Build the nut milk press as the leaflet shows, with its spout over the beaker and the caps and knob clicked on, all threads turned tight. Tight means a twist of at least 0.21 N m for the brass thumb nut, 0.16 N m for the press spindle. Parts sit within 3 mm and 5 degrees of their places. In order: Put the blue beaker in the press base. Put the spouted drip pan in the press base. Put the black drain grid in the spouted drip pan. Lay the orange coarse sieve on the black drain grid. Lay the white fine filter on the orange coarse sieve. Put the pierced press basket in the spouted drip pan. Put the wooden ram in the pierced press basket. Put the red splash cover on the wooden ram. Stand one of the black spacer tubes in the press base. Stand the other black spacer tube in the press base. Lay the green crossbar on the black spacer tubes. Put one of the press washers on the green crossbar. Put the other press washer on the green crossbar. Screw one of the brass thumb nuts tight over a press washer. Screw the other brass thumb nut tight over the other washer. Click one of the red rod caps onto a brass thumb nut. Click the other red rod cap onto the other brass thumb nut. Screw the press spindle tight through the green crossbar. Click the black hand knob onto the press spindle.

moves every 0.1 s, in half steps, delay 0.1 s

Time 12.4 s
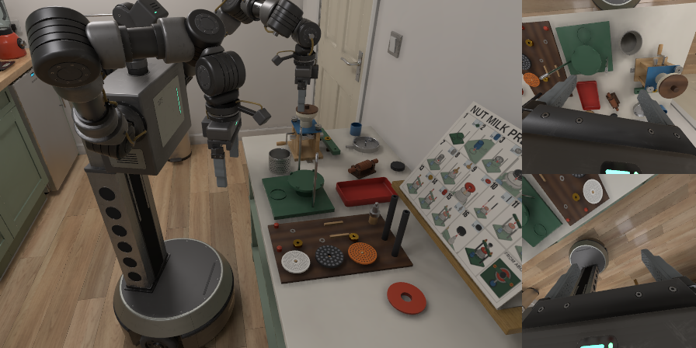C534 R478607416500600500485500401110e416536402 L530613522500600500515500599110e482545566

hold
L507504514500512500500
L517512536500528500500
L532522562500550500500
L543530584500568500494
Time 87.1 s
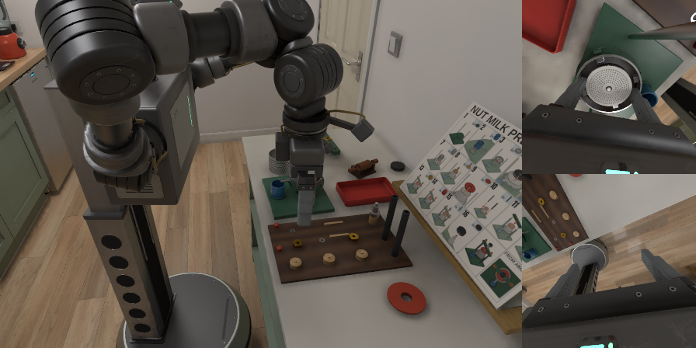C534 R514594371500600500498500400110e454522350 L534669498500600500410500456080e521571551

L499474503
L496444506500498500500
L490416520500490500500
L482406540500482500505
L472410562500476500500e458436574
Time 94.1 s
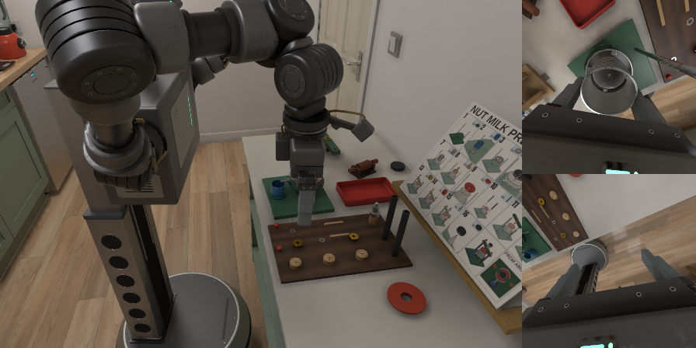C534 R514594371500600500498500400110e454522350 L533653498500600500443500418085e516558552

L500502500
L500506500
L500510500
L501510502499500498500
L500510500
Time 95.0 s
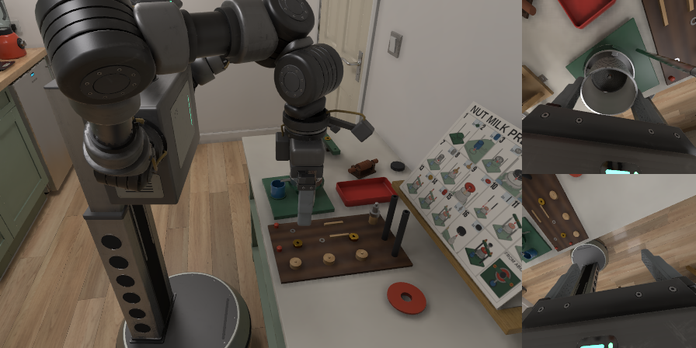C534 R514594371500600500498500400110e454522350 L534656499500600500443500418085e517561552

L500508500
L500498500
hold
hold
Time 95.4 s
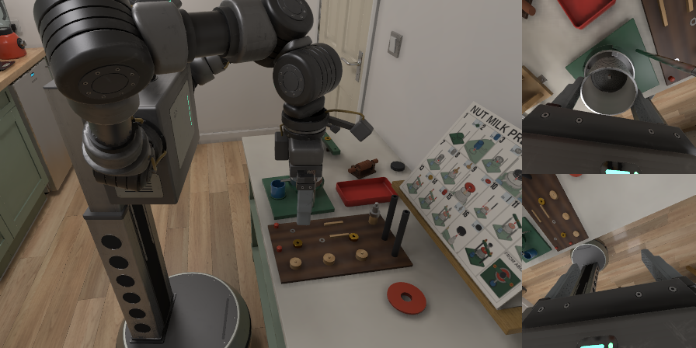C534 R514594371500600500498500400110e454522350 L534656499501600499443500418085e517561552

hold
hold
hold
L500500500
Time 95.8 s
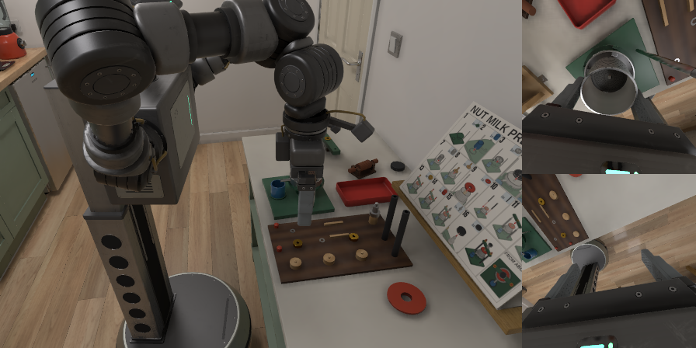C534 R514594371500600500498500400110e454522350 L534656499500600500443500418085e517561552

L500502500
hold
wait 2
L497498499
hold
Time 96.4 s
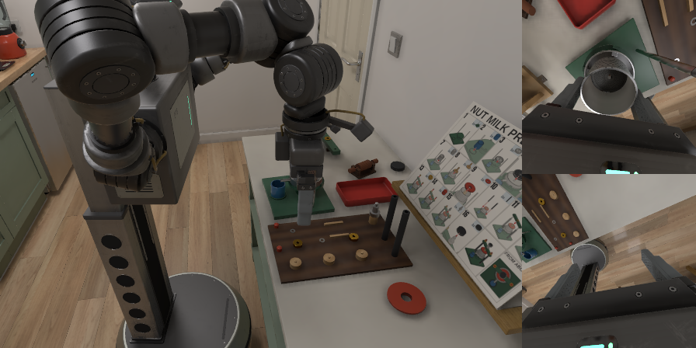C534 R514594371500600500498500400110e454522350 L534656499500600500443500418085e517561552

L499500498
L500504500
L500506500
L500508500
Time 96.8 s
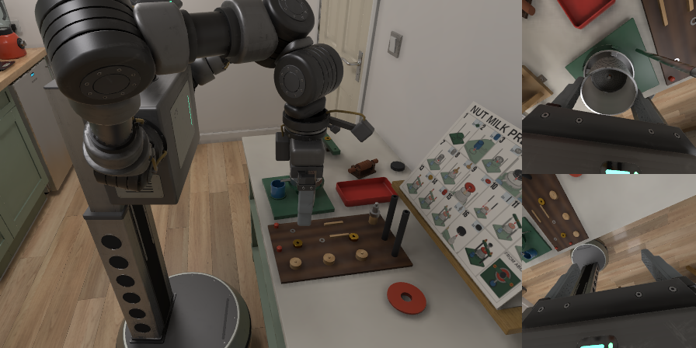C534 R514594371500600500498500400110e454522350 L533656498501600500443500418085e517561552

L500512500
L500500500
hold
hold
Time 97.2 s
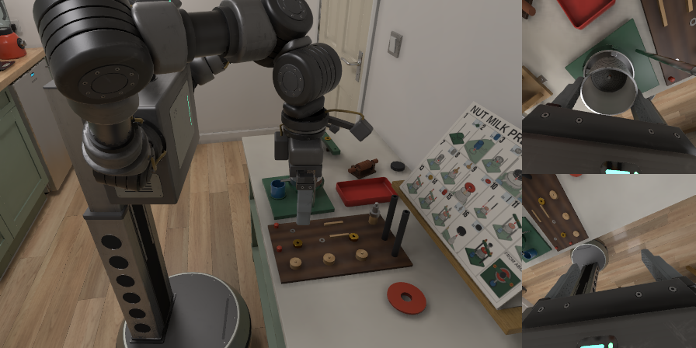C534 R514594371500600500498500400110e454522350 L533656498502600499443500418085e517561552

hold
hold
hold
L500502500501500502500
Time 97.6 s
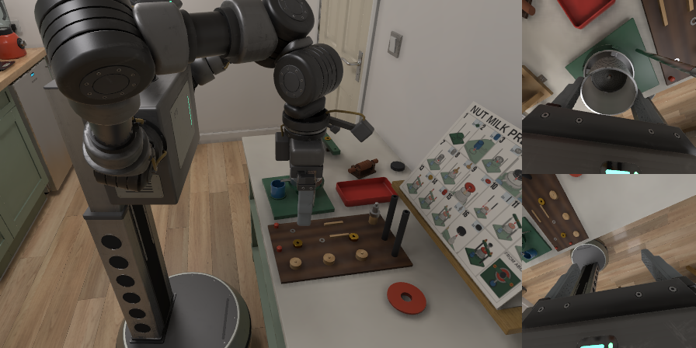C534 R514594371500600500498500400110e454522350 L533656498501600500443500418085e517561552

hold
hold
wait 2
L503500501
hold
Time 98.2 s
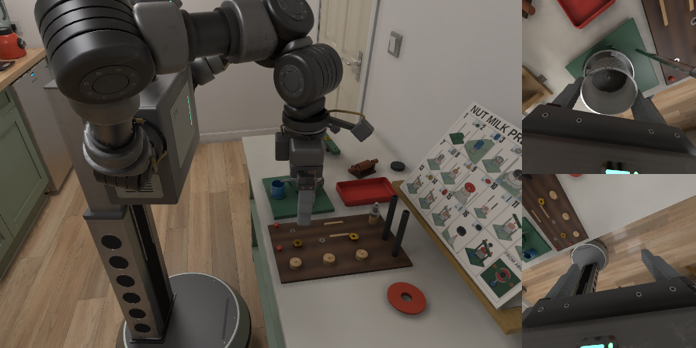C534 R514594371500600500498500400110e454522350 L533656498500600500443500418085e517561552

L503504501501500502500
L500506500
L500506500
L499504498
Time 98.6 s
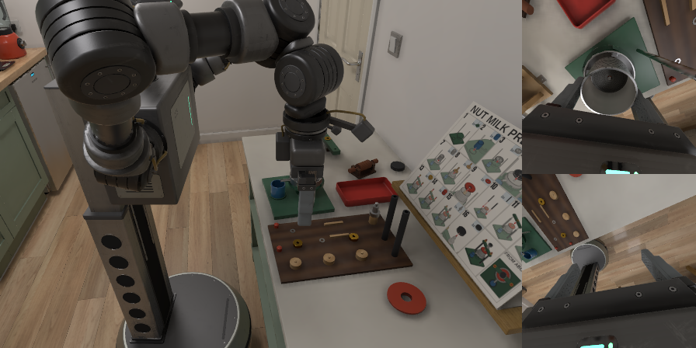C534 R514594371500600500498500400110e454522350 L534658498499600500443500418085e518562551

L500506500
L498506501
L498506501
L500508500
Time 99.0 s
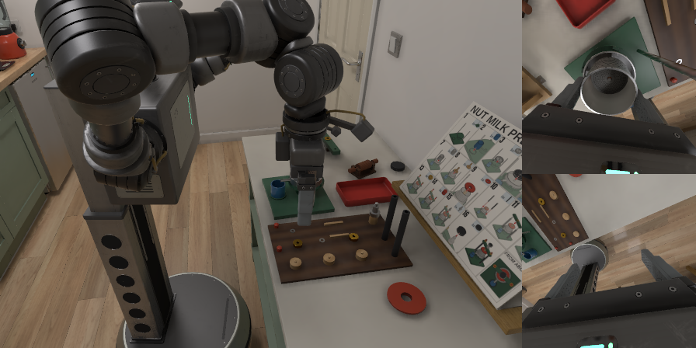C534 R514594371500600500498500400110e454522350 L534659498499600500443500418085e518562551

L500510500
L500512500
hold
hold
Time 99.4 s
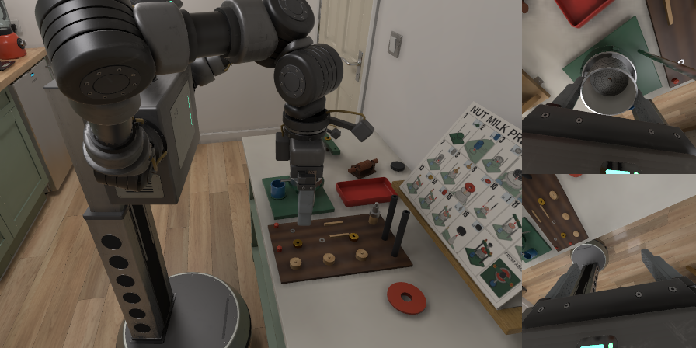C534 R514594371500600500498500400110e454522350 L534661498500600501443500418085e518564551

L500498500
hold
hold
hold
hold
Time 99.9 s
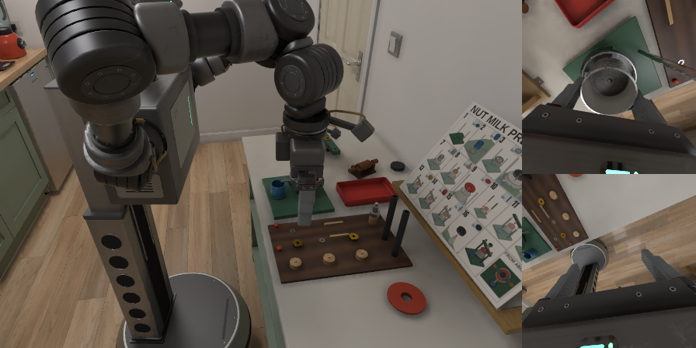C534 R514594371500600500498500400110e454522350 L534661498499600500443500418085e518564551

hold
L500500500500500500512
hold
hold
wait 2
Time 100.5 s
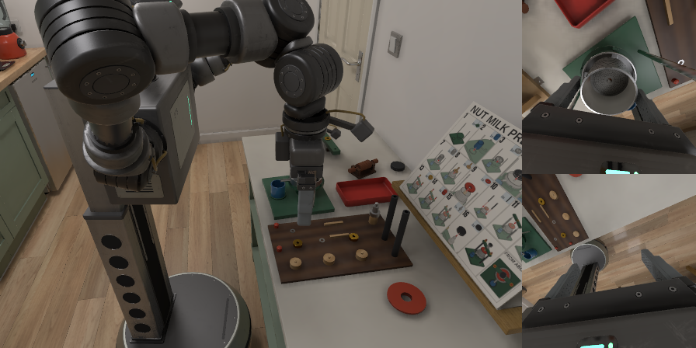C534 R514594371500600500498500400110e454522350 L534661498499600500443500418097e518564551

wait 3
L501476502
L502452504
L509438518496498497500
L519444540496496495496
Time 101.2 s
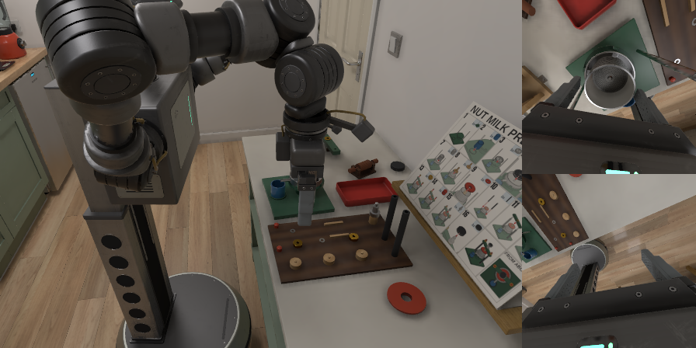C534 R514594371500600500498500400110e454522350 L534655499500600500443500418097e517561551

L534466570495496494500
L548486595495496494480
L553504605493494490500
L556508606491492486483e468514594
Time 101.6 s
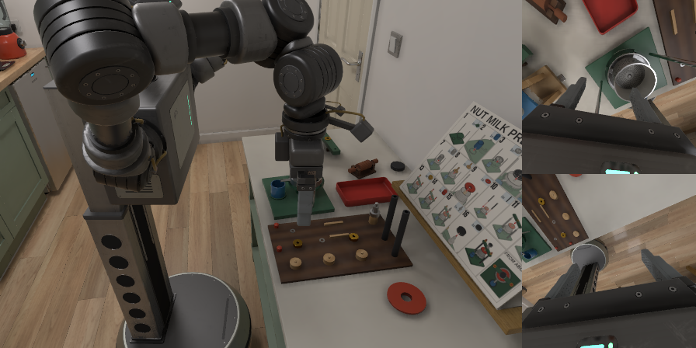C534 R514594371500600500498500400110e454522350 L541649513504600497445499416077e513558564

L556510606492492484500
L556508606493492486487
L555510604494492487500
L554512603492492488492
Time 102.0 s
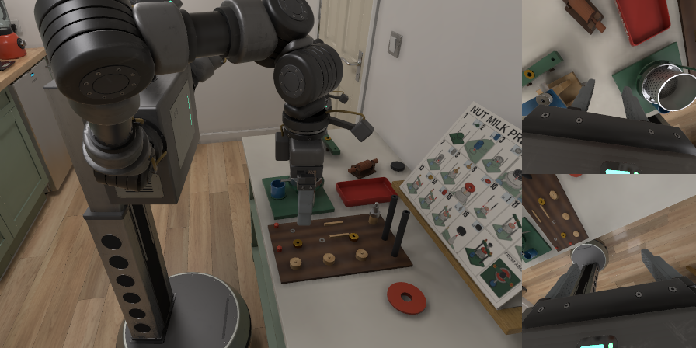C534 R514594371500600500498500400110e454522350 L551651534514599492449500414050e506561582

L545510585493494490500
L534506566496496491500
L519502535
hold
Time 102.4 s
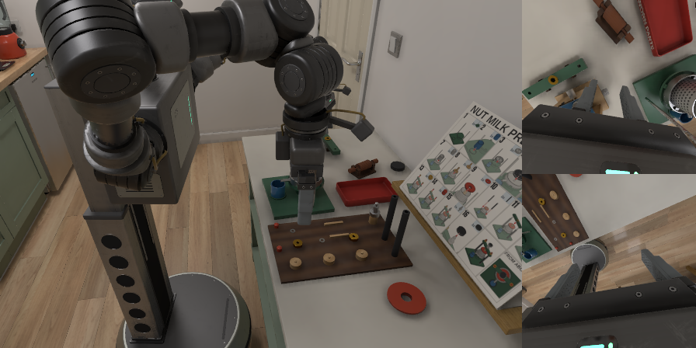C534 R514594371500600500498500400110e454522350 L560653549520597488453499412042e500566593

L500500500
hold
hold
B500500497
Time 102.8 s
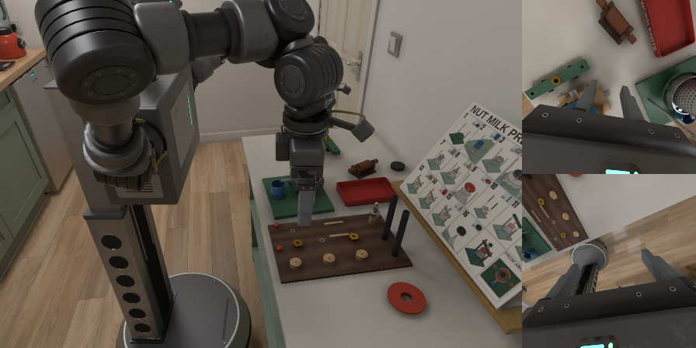C534 R514594371500600500498500400110e454522350 L560653550521597489453500412042e499567594

B500500487
B500500471
R498500496 L502498495 B500500455
L501498493 B500500442
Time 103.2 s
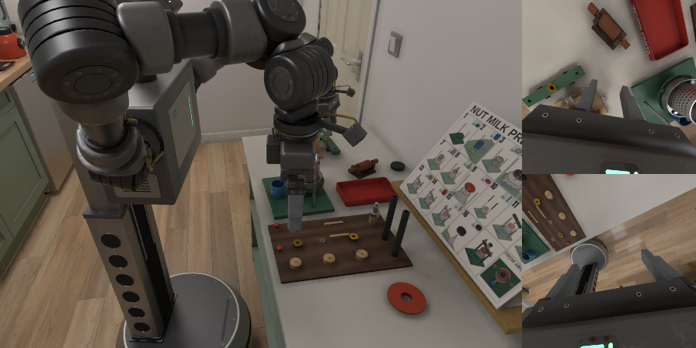C534 R509593366500600500492500400110e450522348 L564653543520597487448499414042e503567591

R497502493 B500500434
R496500497 B500500428
L499500498 B500500424
B500500423
